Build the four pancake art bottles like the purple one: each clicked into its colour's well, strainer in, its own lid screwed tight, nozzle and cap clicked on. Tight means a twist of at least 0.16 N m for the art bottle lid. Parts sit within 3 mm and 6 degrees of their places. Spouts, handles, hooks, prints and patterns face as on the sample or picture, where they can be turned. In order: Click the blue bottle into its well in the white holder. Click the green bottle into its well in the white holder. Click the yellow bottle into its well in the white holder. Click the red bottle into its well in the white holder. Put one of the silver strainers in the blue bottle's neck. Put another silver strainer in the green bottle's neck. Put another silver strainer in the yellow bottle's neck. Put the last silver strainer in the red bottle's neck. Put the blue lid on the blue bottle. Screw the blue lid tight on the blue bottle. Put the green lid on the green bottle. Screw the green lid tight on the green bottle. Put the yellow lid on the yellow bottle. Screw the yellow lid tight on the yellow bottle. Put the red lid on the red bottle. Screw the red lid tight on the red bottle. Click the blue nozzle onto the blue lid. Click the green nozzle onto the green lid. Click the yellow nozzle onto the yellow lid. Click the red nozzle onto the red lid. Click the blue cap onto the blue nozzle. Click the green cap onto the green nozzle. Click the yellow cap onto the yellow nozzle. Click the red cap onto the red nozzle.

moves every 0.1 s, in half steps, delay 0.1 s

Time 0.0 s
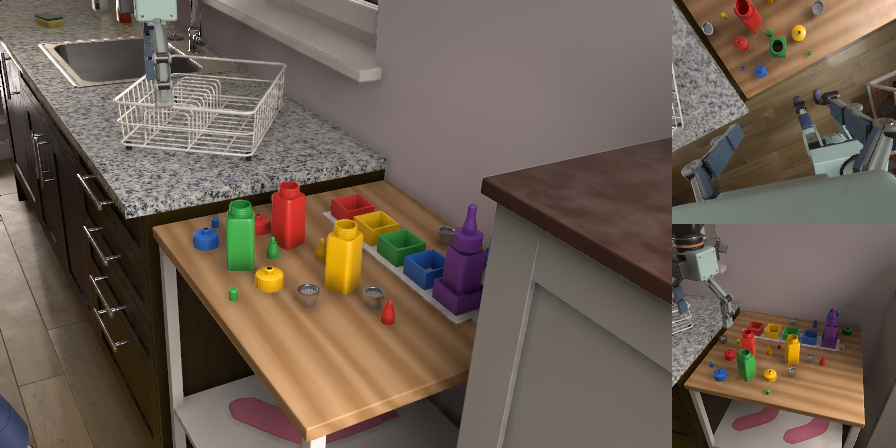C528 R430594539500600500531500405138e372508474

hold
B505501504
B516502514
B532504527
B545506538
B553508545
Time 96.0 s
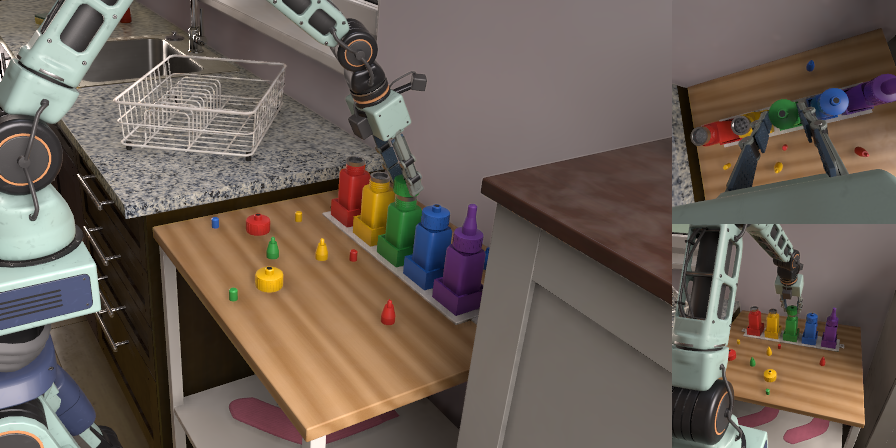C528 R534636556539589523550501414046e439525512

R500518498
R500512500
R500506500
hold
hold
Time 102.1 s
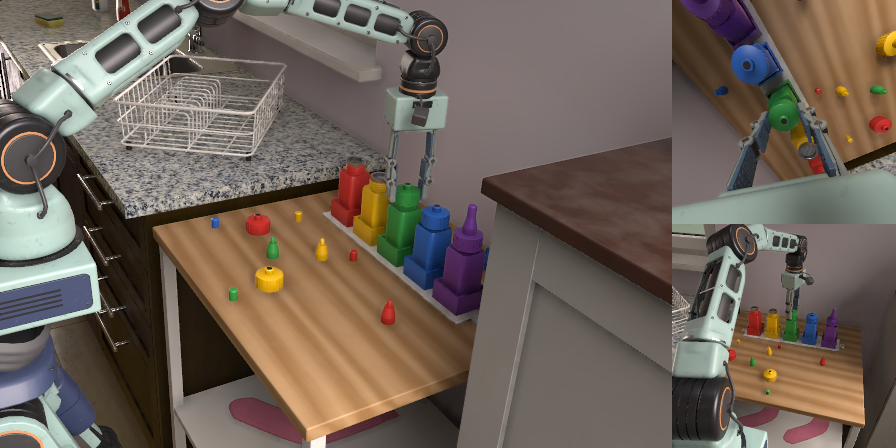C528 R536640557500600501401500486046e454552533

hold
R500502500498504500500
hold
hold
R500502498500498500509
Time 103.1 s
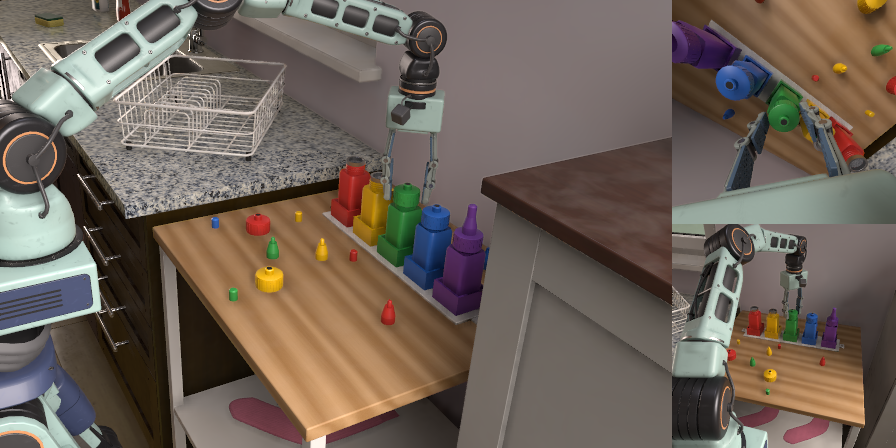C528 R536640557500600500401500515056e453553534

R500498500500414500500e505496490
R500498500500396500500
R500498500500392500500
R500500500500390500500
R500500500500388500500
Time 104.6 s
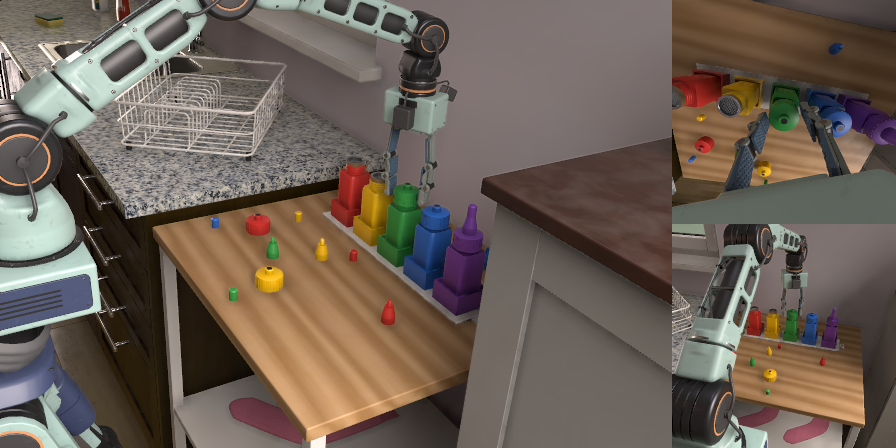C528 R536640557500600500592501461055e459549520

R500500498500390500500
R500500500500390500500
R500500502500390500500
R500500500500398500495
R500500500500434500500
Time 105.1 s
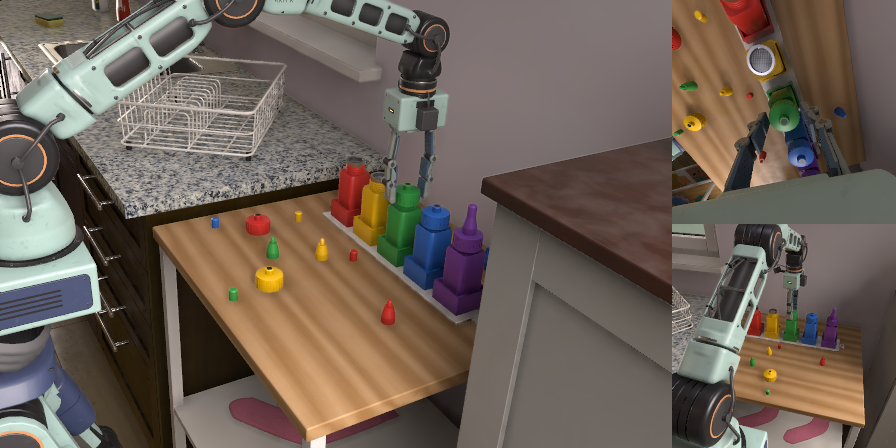C528 R536640558500600500581500559055e462549515

R500500500500470500500
hold
hold
R500500500500500500494
R500500500
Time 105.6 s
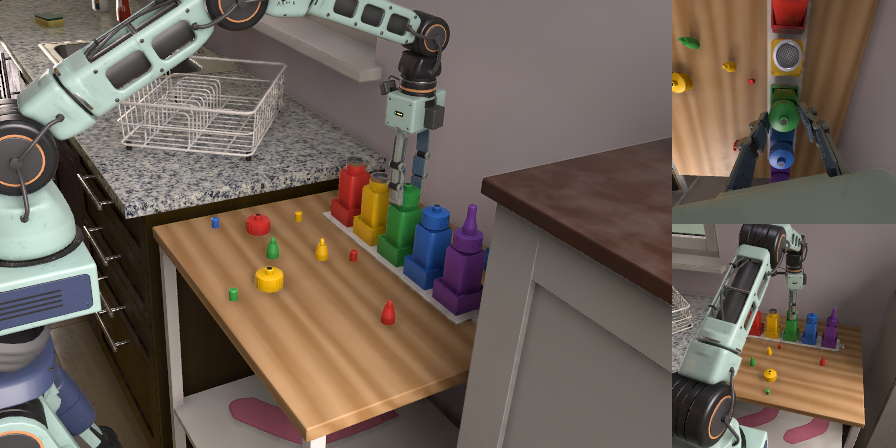C528 R536640557500600500566500575051e462549515

hold
hold
R500502500500546500500
R500502500500592500500
R500502502500610500500
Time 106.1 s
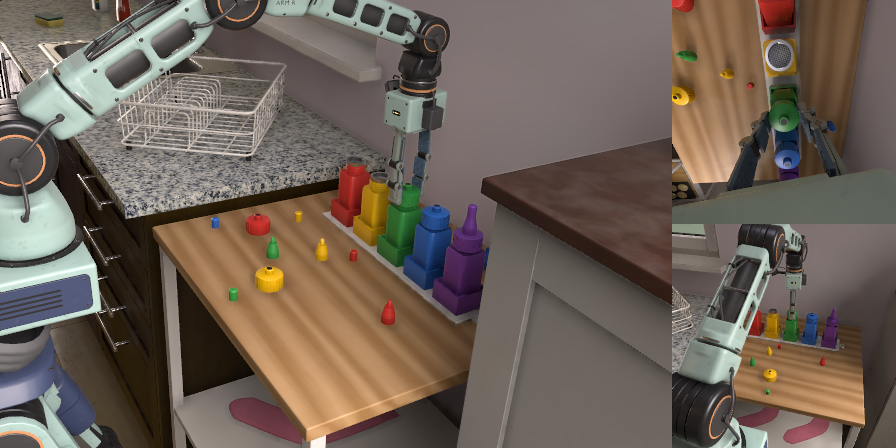C528 R536640557499600500587500550046e461549516

R500502500500612500500
R500502500500612500500
R500502500500612500500
R500502500500610500500
R500502500500610500500
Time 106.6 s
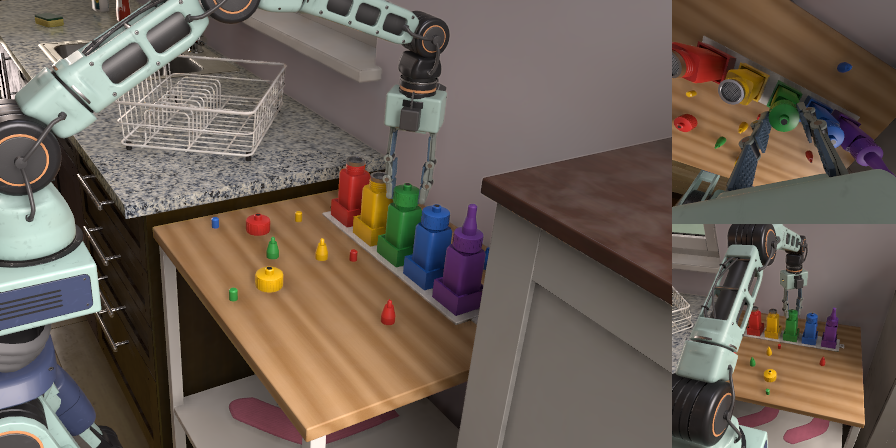C528 R536640557500600501587501450046e459549521

R500502500500610500500e490506529
R500502500500612500500
R500502500498610500500
R500502500500610500500
R500502500500610500500
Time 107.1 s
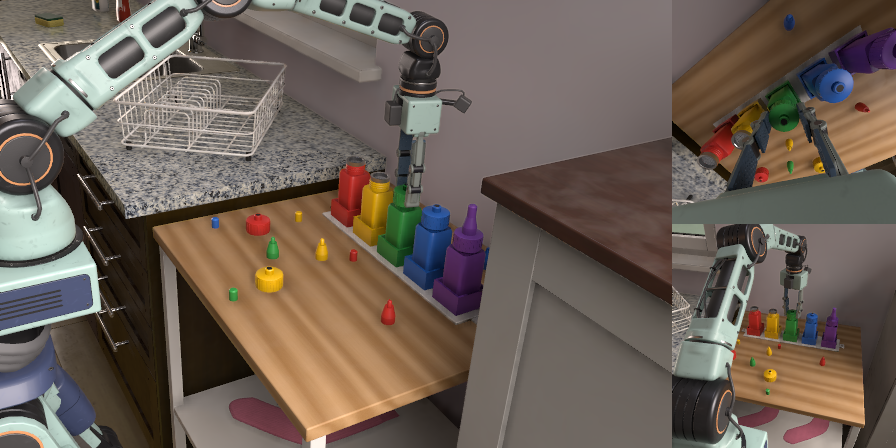C528 R536640557500600500502500400046e456550527

R500502500500610500500
R500502500500610500500
R500502500500610500500
R500502500500612500500
R500502500500610500500
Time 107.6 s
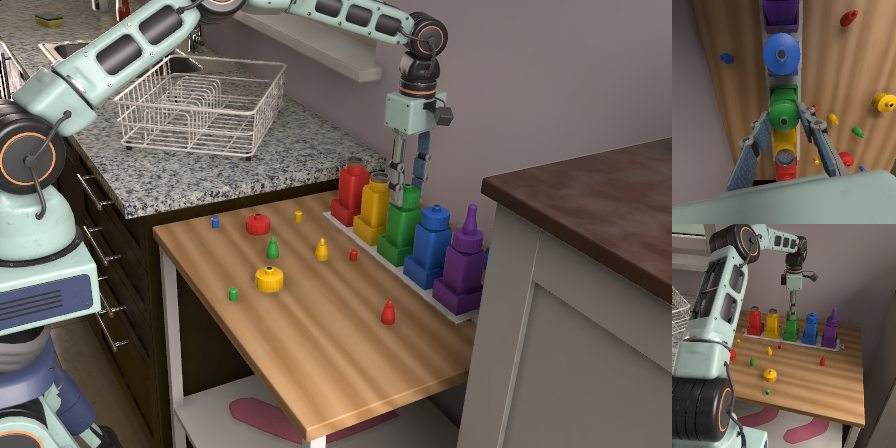C528 R536641557500600500421500439046e455552531

R500502500500610500500
R500502500500604500500
R500502500500566500500
hold
hold
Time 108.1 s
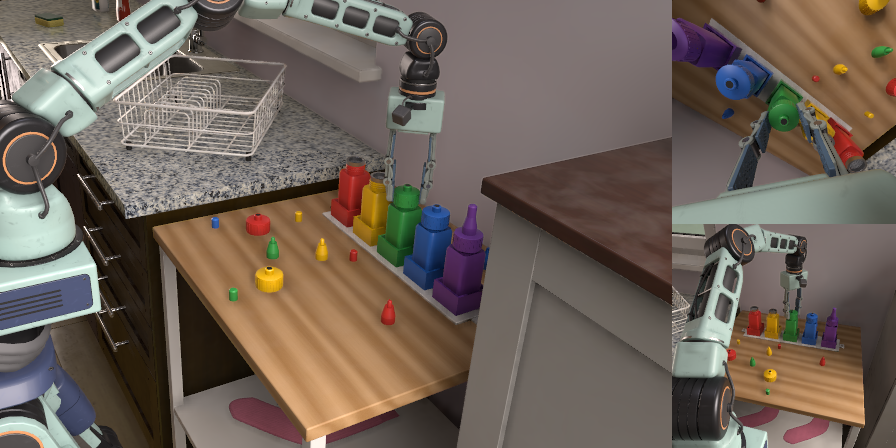C528 R536641557500600500401500515046e453554534

hold
R500502500500500500510
hold
hold
hold
R500498500500476500500
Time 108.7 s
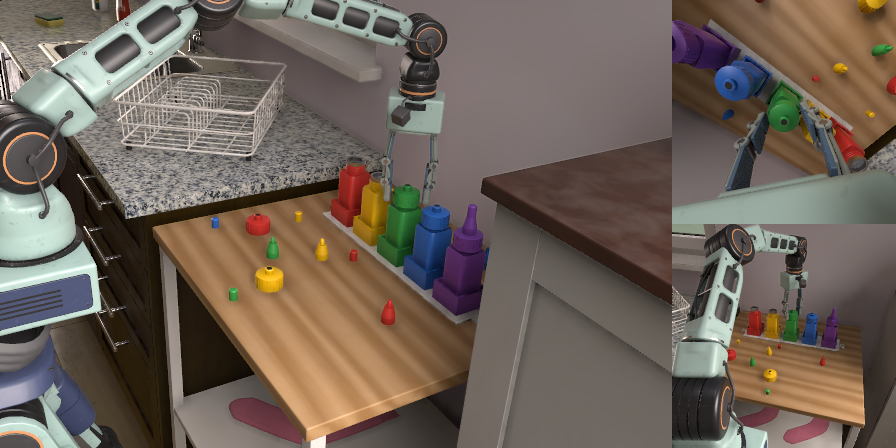C528 R536641557500600500401500515056e453554534

R500498500500432500500
R500498500500402500500
R500498500500394500500e505494488
R500498500500390500500
R500500500500388500500
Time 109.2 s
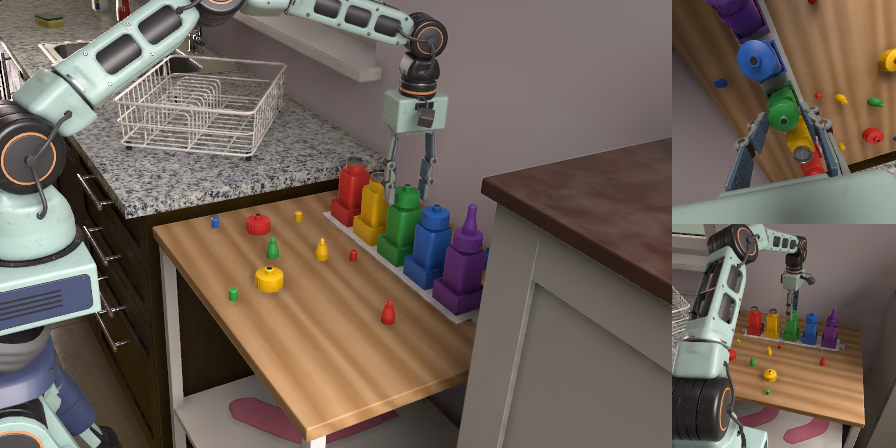C528 R536641557500600500416500445056e454552531

R500500500500388500500
R500500500500390500500
R500500500500392500500
R500500500500392500500
R500500500500390500500
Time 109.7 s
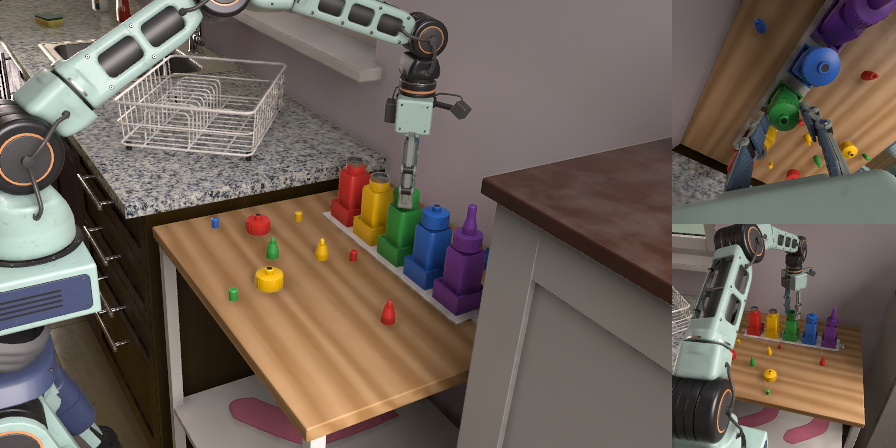C528 R536641557500600500494500400056e456550527

R500500500500390500500
R500500500500392500500
R500500500500392500500
R500500500500390500500
R500500500500390500500
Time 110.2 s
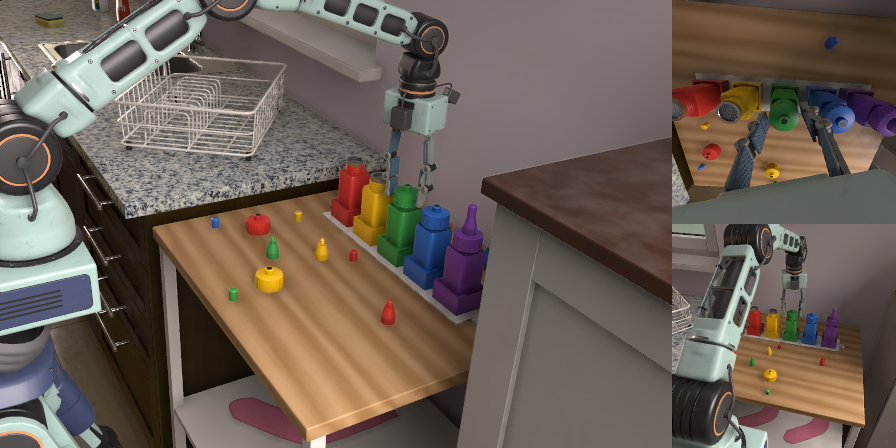C528 R536641557500600500588500452056e459549520

R500500500500390500500
R500500500500390500500e507500489
R500500502500390500500
R500500500500392500500
R500500500500414500495
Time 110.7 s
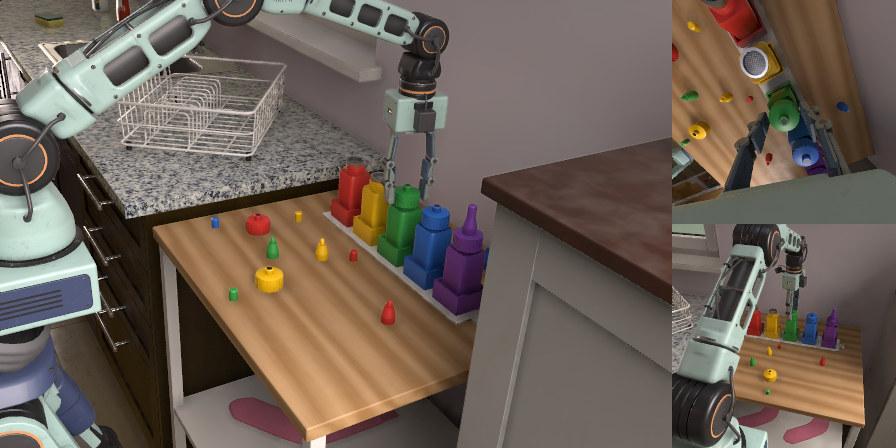C528 R536640558500600500587500550056e461549516

R500500500500452500500
R500500502500484500500
R500500500
R500500500500500500500
R500500500500500500494
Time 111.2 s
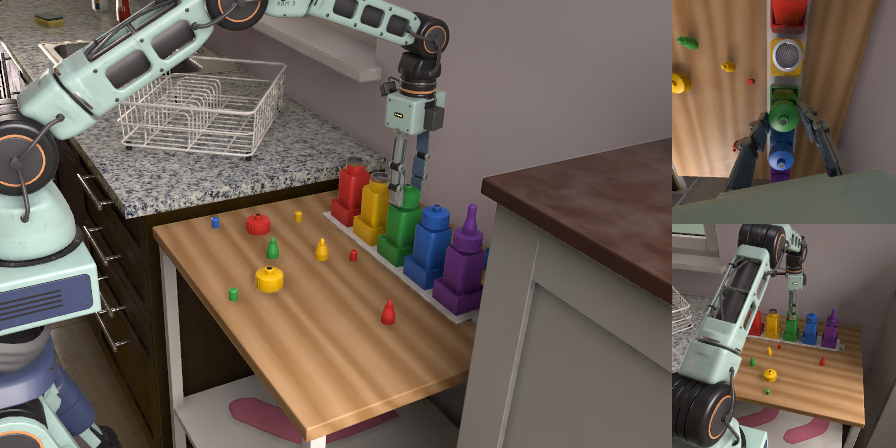C528 R536640557500600500566500575051e462549515

hold
hold
R500500500500500500497
hold
R500500500500500500496
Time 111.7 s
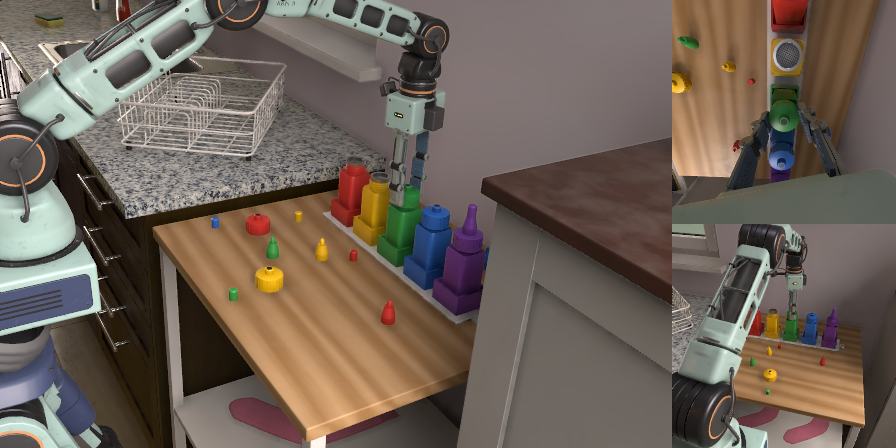C528 R536640557500600500566500575046e462549515

R500500500500500500508
hold
hold
hold
hold
R500502500500546500500
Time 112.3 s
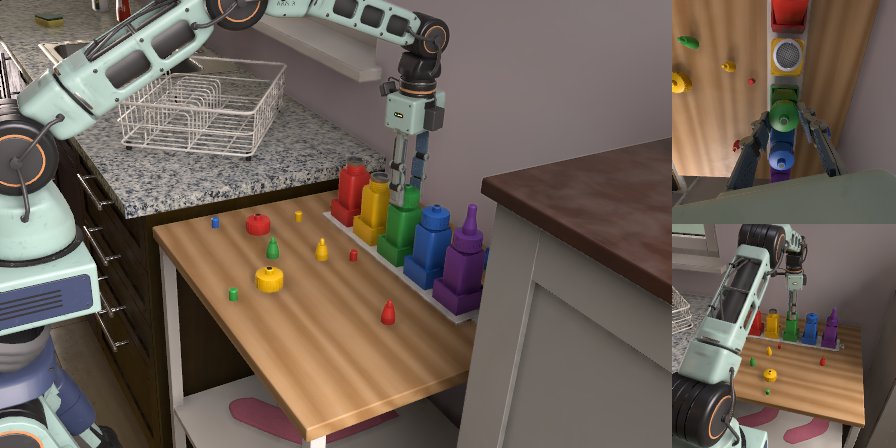C528 R536640557500600500566500575046e462549515

R500502500500592500500
R500502500500608500500
R500502500500608500500
R500502500500610500500
R500502500500608500500
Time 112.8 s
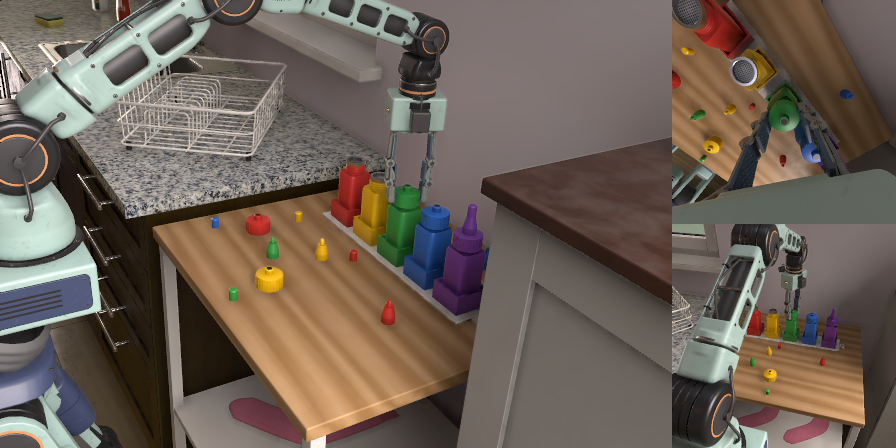C528 R536641557500600501600500501046e460549518

R500502500500608500500
R500502500500610500500
R500502500500610500500
R500502500500608500500
R500502500500610502500
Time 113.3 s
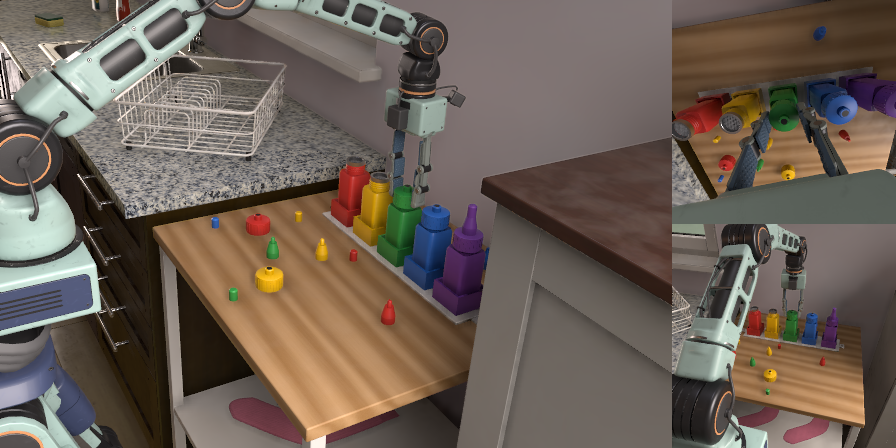C528 R536641557500600501552500415046e458549523

R500502500500608502500
R500502500500608500500e490508525
R500502500500610500500
R500502500500610500500
R500502500500610500500
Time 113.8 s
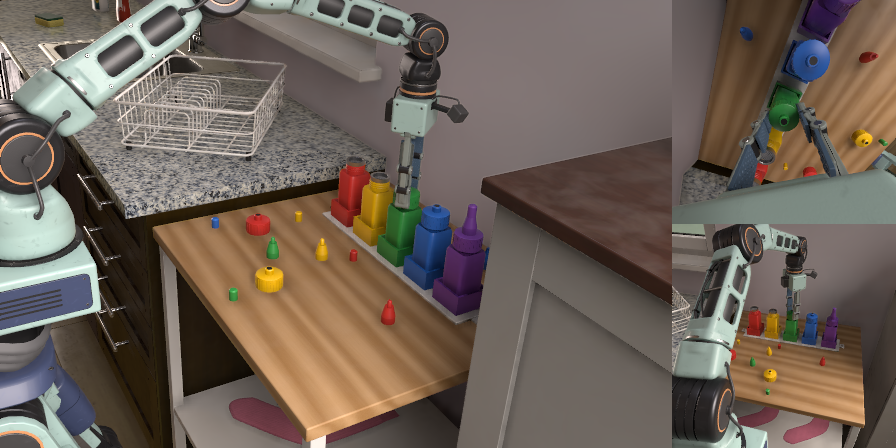C528 R536641557500600501446500416046e455551530

R500502500498610500500
R500502500498606500504
R500502500500586500500
R500502500500566500500
R500502500500554500500
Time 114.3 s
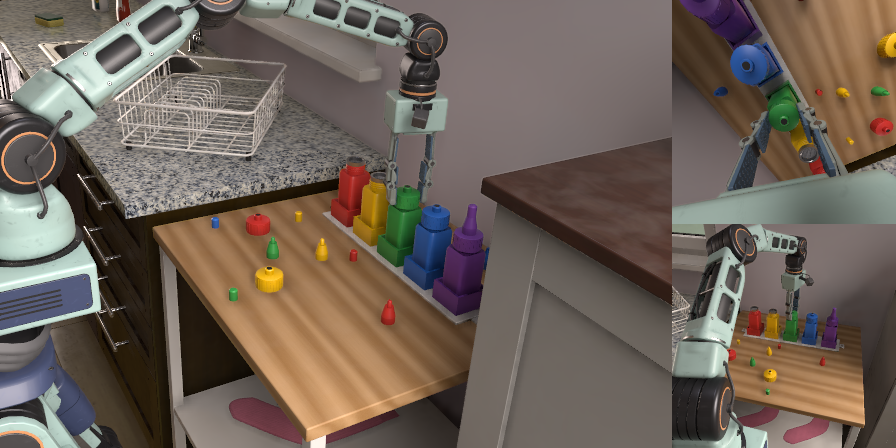C528 R536641557500600500401500486045e454553533

R500502500500546500500
R500502498500536500500
R500502496500526500500
R500502496500514500504
hold
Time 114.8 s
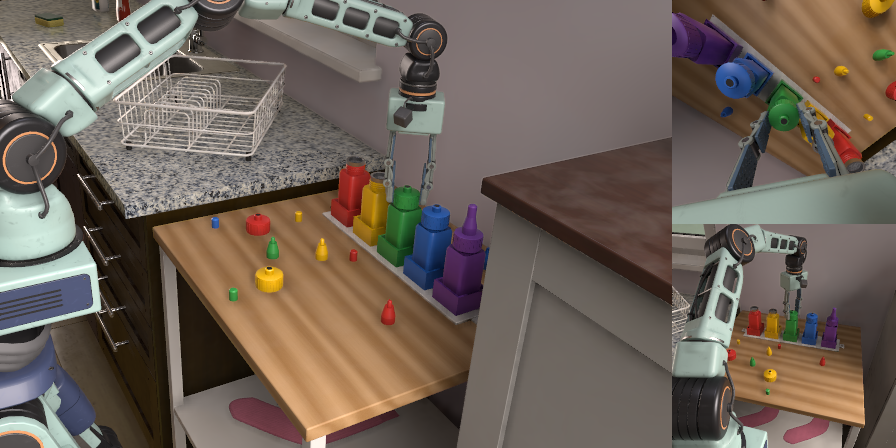C528 R536641557500600501401500512046e453554534

hold
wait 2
R500502498498514500500
R500502498498522500500
R500502500500522500500
R500502502500518500500
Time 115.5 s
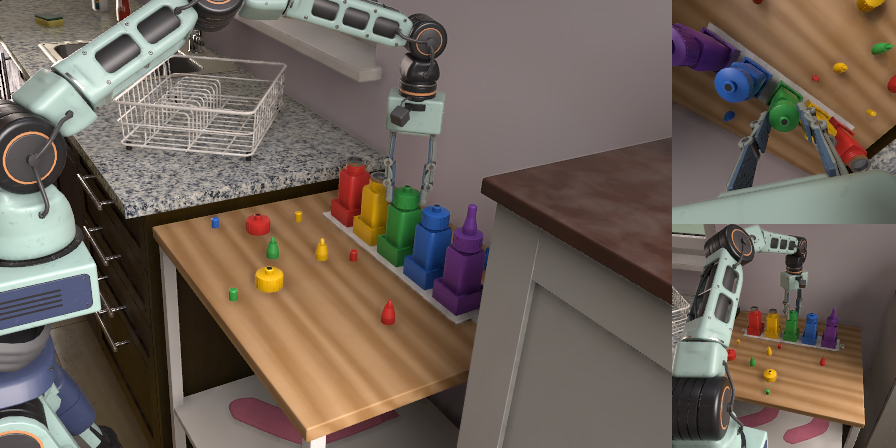C528 R536641556500600500402500521047e453554535

hold
hold
R502502504500502500514
hold
hold
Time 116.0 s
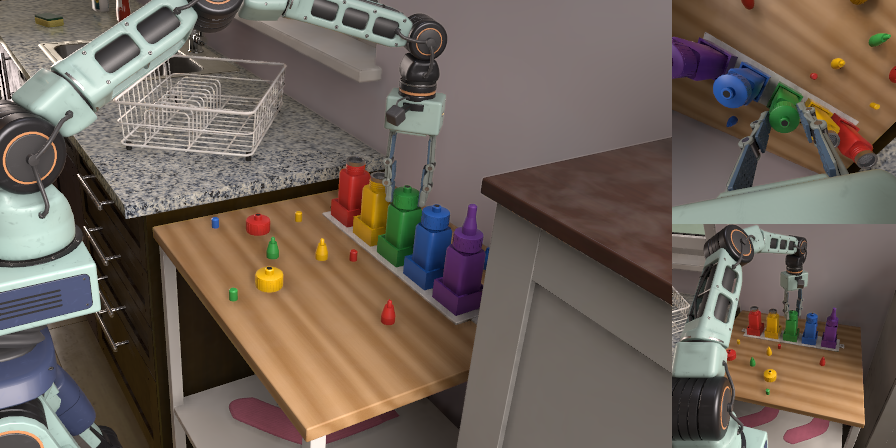C528 R536642557499600500404499526053e453555535

hold
hold
hold
R500478500500498500500
R496454498500492500500
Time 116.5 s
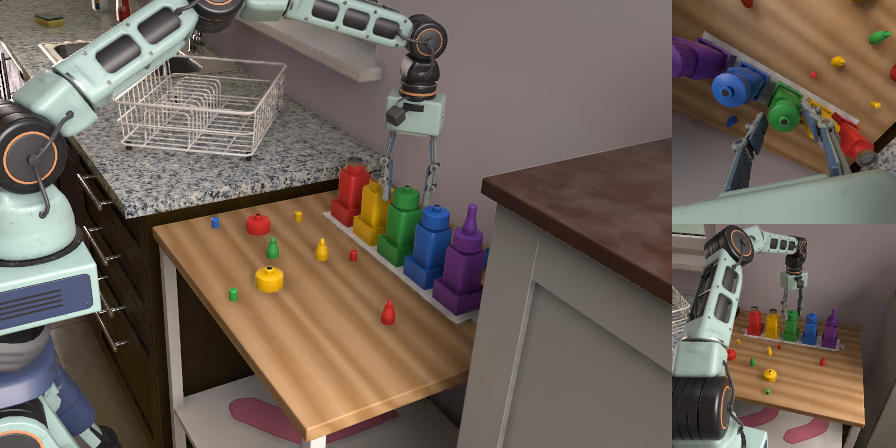C528 R536640557499600500404499526060e453554535

R479438490500464500500
R457438481502436500500e455436486
R432462471500424500500e437422483
R415494461500424500504e430418474
R407520459500422502500
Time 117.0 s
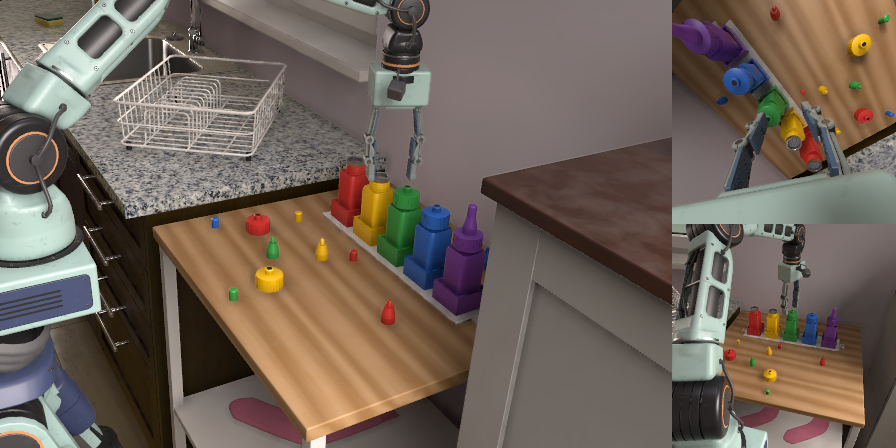C528 R523629551500600501404500473061e440536530

R409532457498422502505
R411540459498420502500
R413546461500420502500
R415548461500422502500
R417550461498424500500
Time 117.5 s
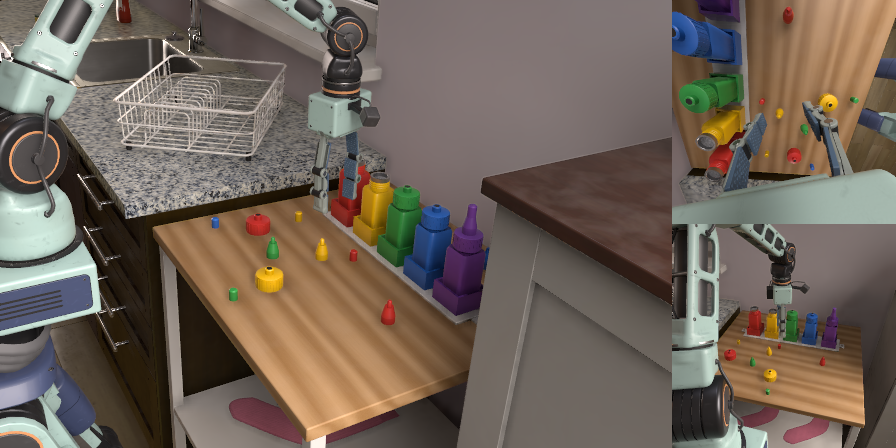C528 R499640539500600501447501415066e427522519

R417554461498422500500
R421558462500422502500
R428562466500422502500
R438564471498422502500
R457556481498422500500
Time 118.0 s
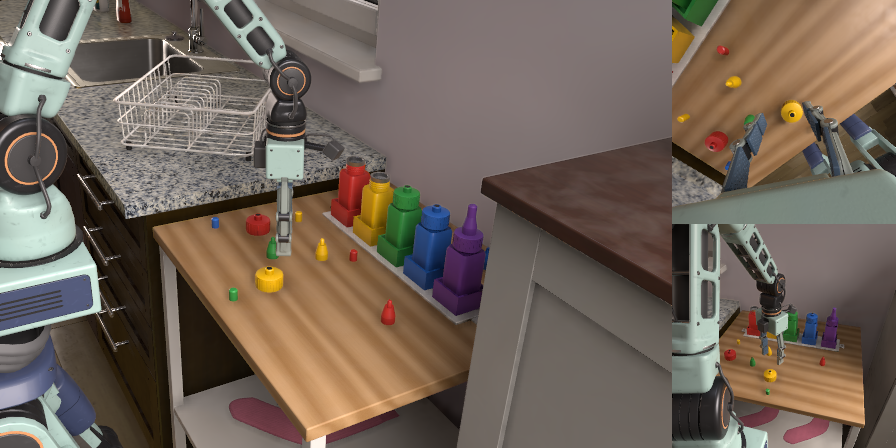C528 R479656530500600500518500402066e425518511

R475546488500428502500
R490526495500456502500
R498508500500484500500
R500500500
hold
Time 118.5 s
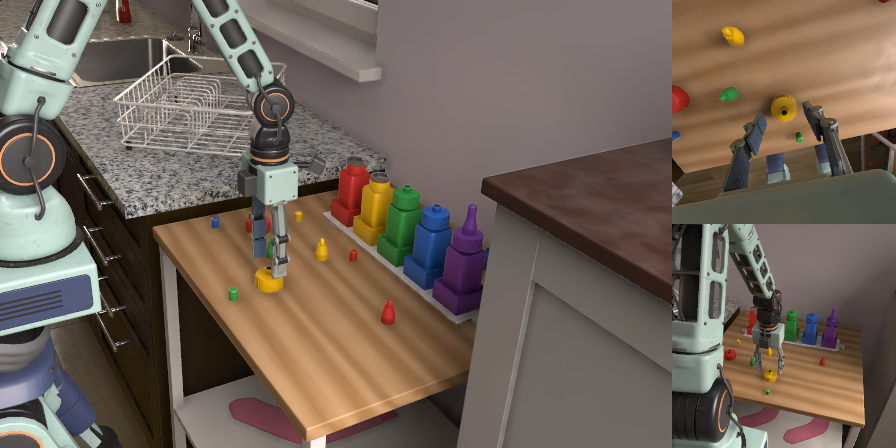C528 R475662528500600500551500414066e429519510

R500502500
R502514502
R502526502
R502532500
R502530500
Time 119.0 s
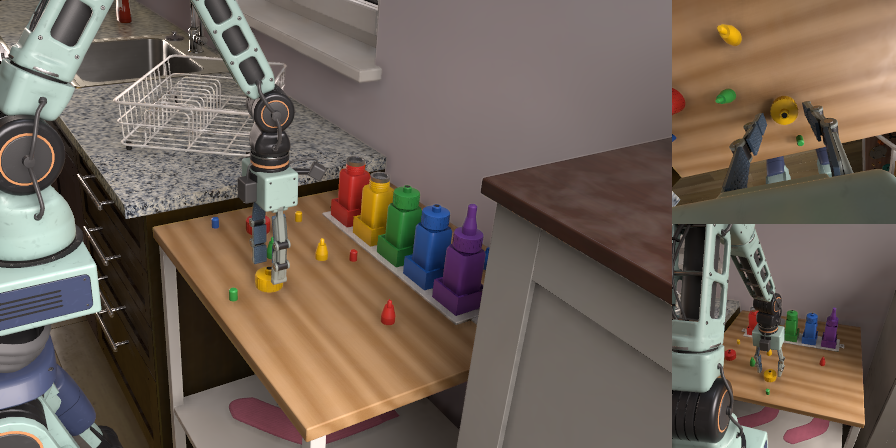C528 R475667528500600500550500414066e432522512

R502522500
R500514500
hold
hold
R500500500500500500479
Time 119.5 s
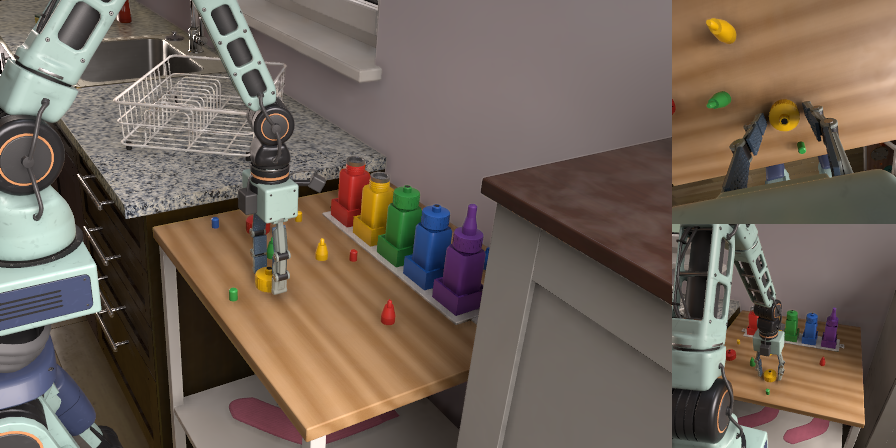C528 R476670528500600500550500414066e435524513

hold
hold
hold
hold
hold
R502480502500488500500
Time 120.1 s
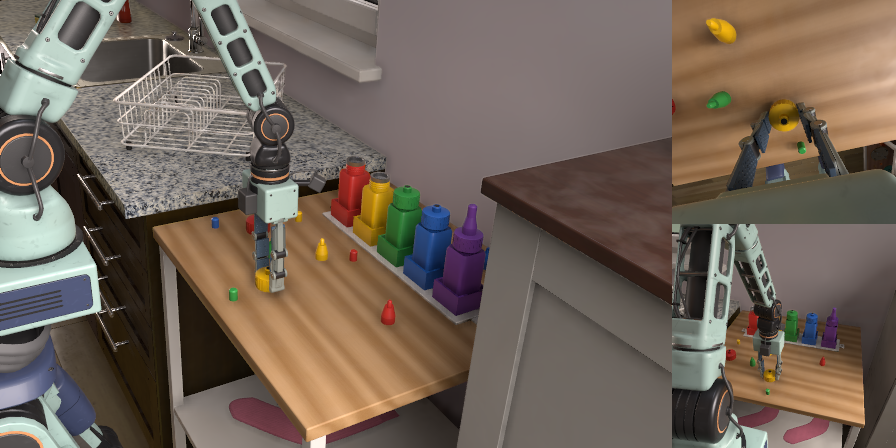C528 R476670528500600500550500414046e435524513

R508458507500474500500
R521440518500452500500
R534434533500434500500
R549432546500424500500
R556438553500422500500
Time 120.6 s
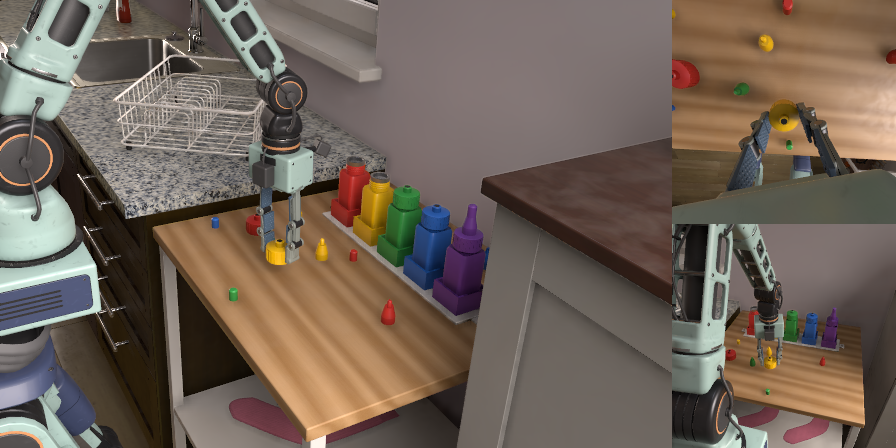C528 R481657534500600500581500441046e430519509

R562444557500422500500
R564448559500422500500
R563452561500422500500
R565454561500424500500e535526517
R567456564500422500500
